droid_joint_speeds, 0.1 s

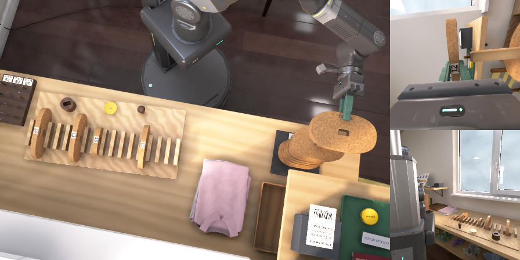R joints -27 44 68 85 -78 23, 701 74 471, 64 -77 0, 0 0 -100, 20. Torso joints 533. Base. Camera 623 -439 1478, -16 14 -98, 62 78 1

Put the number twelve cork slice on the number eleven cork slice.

[0.00, 0.05, -0.01, -0.01, -0.01, 0.05, 1.00, 0.000, 0.000, 0.000, 0.00]
